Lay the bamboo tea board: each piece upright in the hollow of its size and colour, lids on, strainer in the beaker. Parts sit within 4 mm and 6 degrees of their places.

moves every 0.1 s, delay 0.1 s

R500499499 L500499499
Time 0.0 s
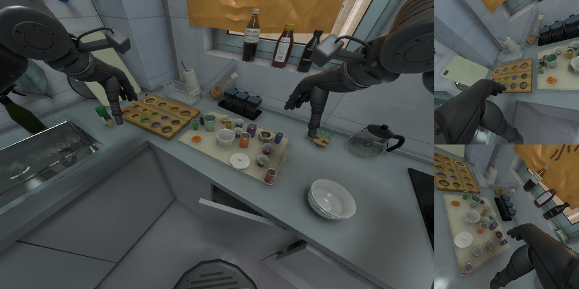C546 R554554333500600500489500599096t515488623i521606624m504606625r487607622l472604602e622540283 L438555343500600500511500401096t515512623i521394624m504394625r487393622l472396602e383541276 E494537

B500501497
B501505489
B503510477
B504515464
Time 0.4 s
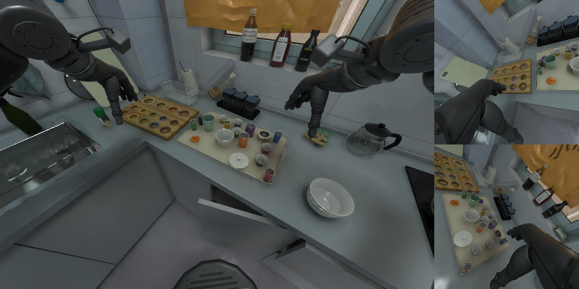C546 R554554333500600500489500599096t515488623i521606624m504606625r487607622l472604602e622540283 L438555343500600500511500401096t515512623i521394624m504394625r487393622l472396602e382541276 E494537

B505519454
B507523445
B508525437
B509528430
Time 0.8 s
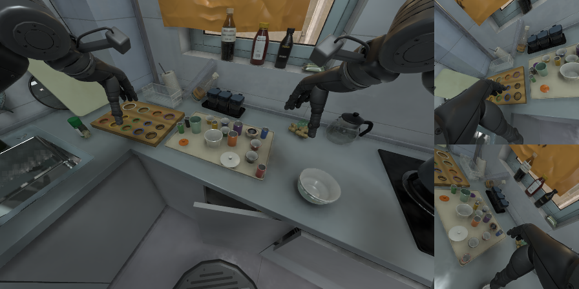C546 R554554334500600500489500599096t515488623i521606624m504606625r487607622l472604602e622540283 L438555343500600500511500401096t515512623i521394624m504394625r487393622l472396602e383541276 E494537

B510530425
B511532423
B511533420
B510532421
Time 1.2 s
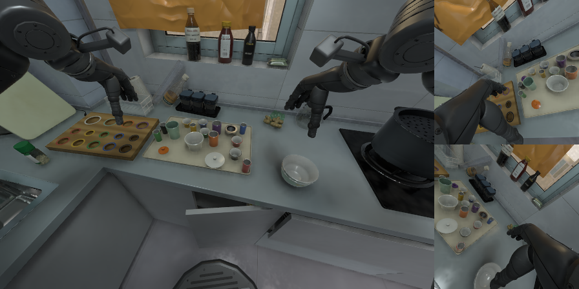C546 R554554334500600500489500599096t515488623i521606624m504606625r487607622l472604602e622540283 L438555344500600500511500401096t515512623i521394624m504394625r487393622l472396602e383541276 E494537

B510531422
B510530426
B509528432
B508525439
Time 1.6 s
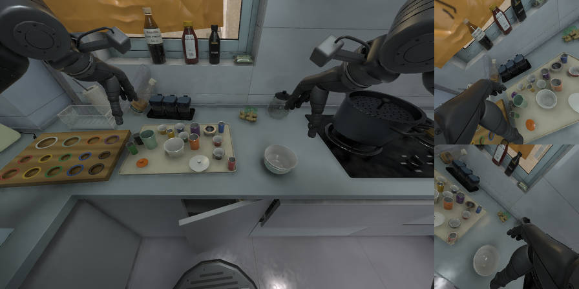C546 R554554333500600500489500599096t515488623i521606624m504606625r487607622l472604602e622540283 L438555343500600500511500401096t515512623i521394624m504394625r487393622l472396602e383541276 E494537

B506521449
B505517458
B503512469
B502508480
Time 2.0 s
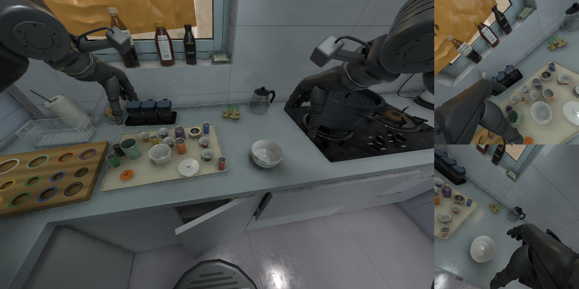C546 R554554333500600500489500599096t515488623i521606624m504606625r487607622l472604602e623540283 L438555343500600500511500401096t515512623i521394624m504394625r487393622l472396602e384541276 E494537

hold
hold
hold
hold
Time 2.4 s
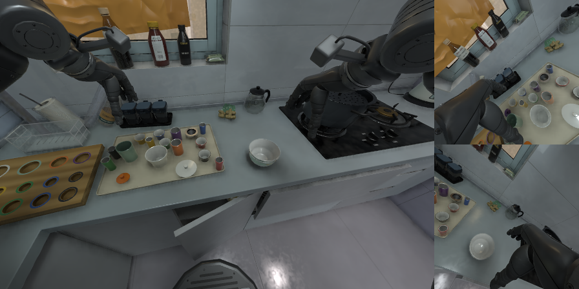C546 R554554333500600500489500599096t515488623i521606624m504606625r487607622l472604602e622540283 L438555343500600500511500401096t515512623i521394624m504394625r487393622l472396602e383541276 E494537

hold
hold
E502500
E518500
E548500
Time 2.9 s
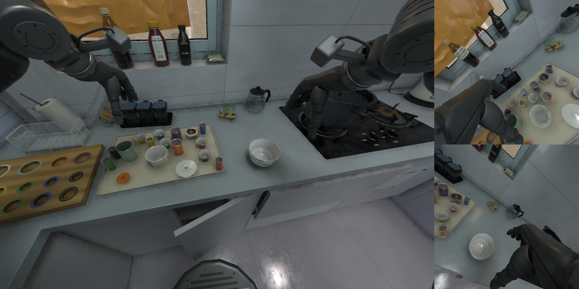C546 R555554333500600500491500600096t515488623i521606624m504606625r487607622l472604602e623540281 L439555344500600500509500400096t515512623i521394624m504394625r487393622l472396602e384541278 E495537

E581500
E606500
E614500
E602500
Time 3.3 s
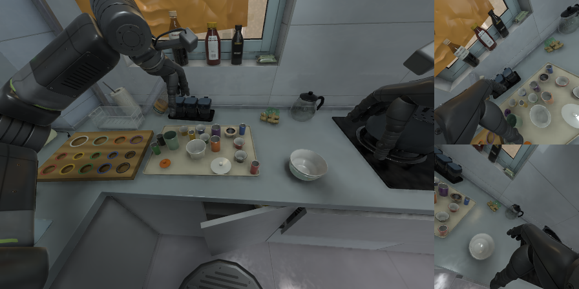C545 R588554305500600500528500596096t515488623i521606624m504606625r487607622l472604602e632540232 L485555359500600500472500404096t515512623i521394624m504394625r487393622l472396602e409541318 E517537

E572500
hold
hold
hold
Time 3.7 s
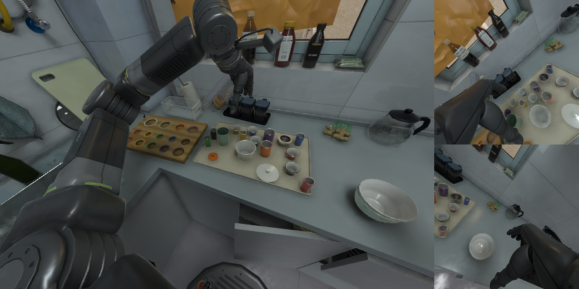C544 R603554282500600500551500586096t515488623i521606624m504606625r487607622l472604602e628541200 L516555359500600500449500414096t515512623i521394624m504394625r487393622l472396602e432541338 E531537

hold
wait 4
Li501500500r500511501l500502501
Li502500500m501500500r500542494l502524507
Li502500500m502500500r502563467l506554496
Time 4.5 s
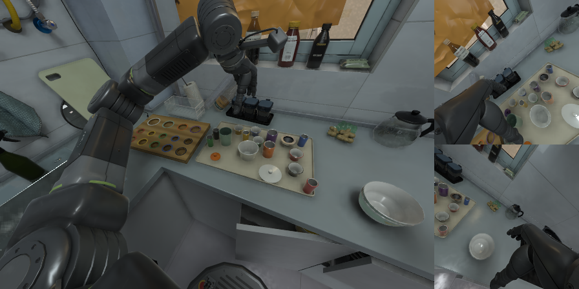C544 R603554281500600500551500586096t515488623i521606624m504606625r487607622l472604602e627541199 L516555359500600500449500414096t515512623i522395624m504394625r487402622l472398604e432541338 E532537

Lr503549448l507560468
Lr502521458l504536455
Ll501509466
Ll500499487
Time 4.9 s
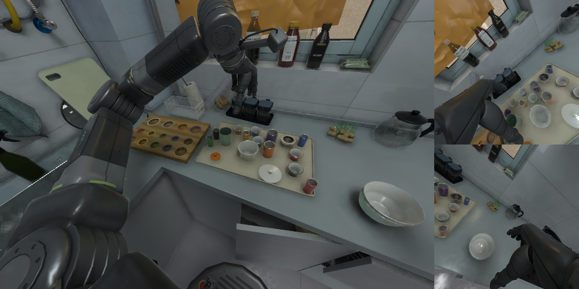C544 R603554281500600500551500586096t515488623i521606624m504606625r487607622l472604602e627541199 L516555359500600500449500414096t515512623i523394624m506394625r490461572l478462569e432541338 E532537

Lr500499495l501500495
L500502499r500499496l501500497
L501508498500501500500r500500498
L502519496500503500500r500500499
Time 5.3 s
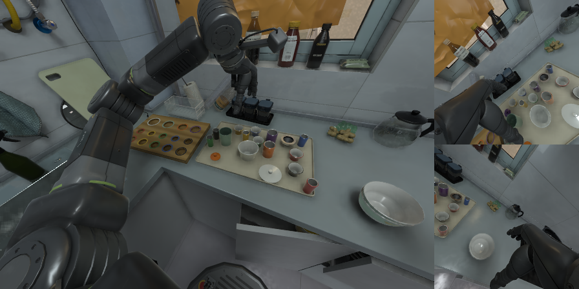C544 R603554281500600500551500586096t515488623i521606624m504606625r487607622l472604602e627541199 L517556359500600500449500414096t515512623i523394624m506394625r490460566l479461560e432542338 E532537

L503531495500505500500i500502501
L505542495500506500500t500495501i500505501m500505500
L506548495500507499500
L506550494500507499500
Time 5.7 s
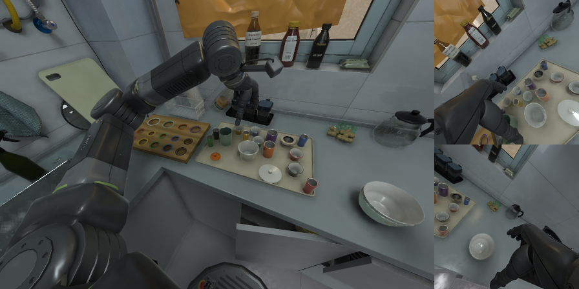C544 R603554281500600500551500586096t515488623i521606624m504606625r487607622l472604602e627541199 L519570357500600500443500418096t515509624i523399625m506397625r490460566l479461560e429550338 E532537

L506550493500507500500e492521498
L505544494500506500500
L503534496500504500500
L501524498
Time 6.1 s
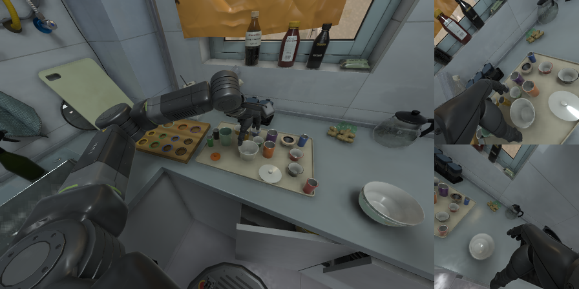C544 R603554281500600500551500586096t515488623i521606624m504606625r487607622l472604602e627541199 L521590355500600500436499424093t515507624i523400625m506399625r490460566l479461560e427558337 E532537

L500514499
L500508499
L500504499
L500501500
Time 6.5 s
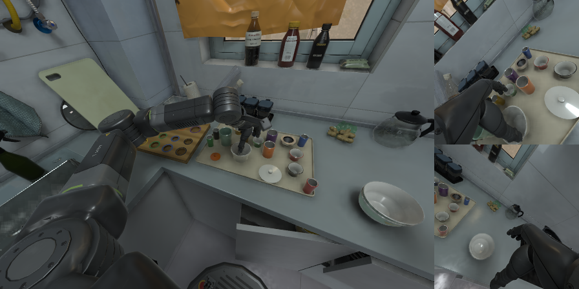C544 R603554281500600500551500586096t515488623i521606624m504606625r487607622l472604602e627541199 L521596355500600500435499424093t515507624i523400625m506399625r490460566l479461560e427561337 E532537

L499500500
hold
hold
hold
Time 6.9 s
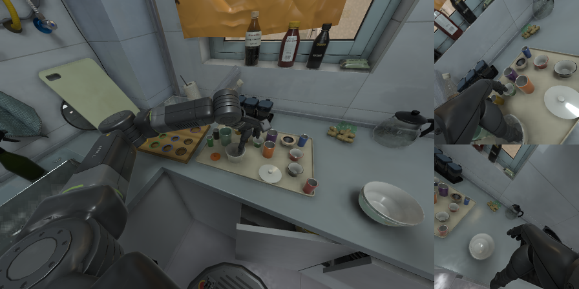C544 R603554281500600500551500586096t515488623i521606624m504606625r487607622l472604602e627541199 L521597355500600500435499424093t515507624i523400625m506399625r490460566l479461560e427561337 E532537

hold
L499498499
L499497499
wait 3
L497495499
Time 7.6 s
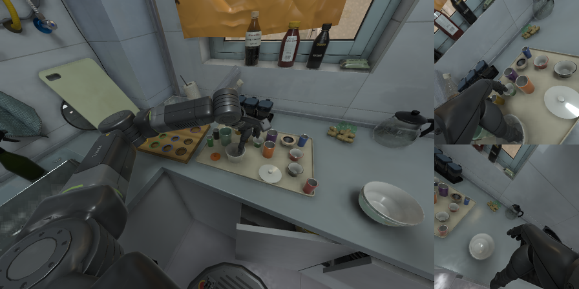C544 R603554281500600500551500586096t515488623i521606624m504606625r487607622l472604602e627541199 L521596355500600500435500424093t515507624i523400625m506399625r490460566l479461560e427561337 E532537

L492492498
L481490497
L472493496
L471497496501500499500
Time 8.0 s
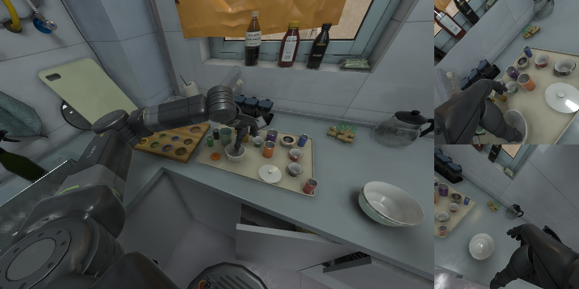C544 R603554281500600500551500586096t515488623i521606624m504606625r487607622l472604602e627541199 L515593354500600500435500424093t515507624i523400625m506399625r490460566l479461560e420559335 E532537

L477503496
L487506497500500500500
L495507499
L499505500
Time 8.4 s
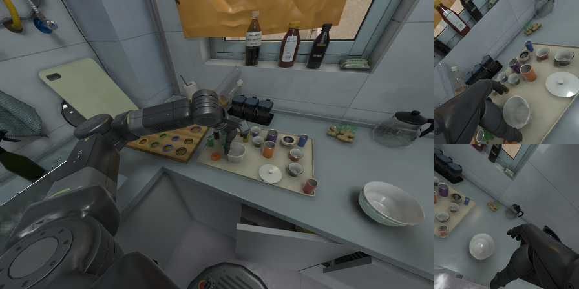C544 R603554281500600500551500586096t515488623i521606624m504606625r487607622l472604602e628541200 L509595353500600500435500424093t515507624i523400625m506399625r490460566l479461560e414560332 E532537

L499502500
hold
hold
L500499499
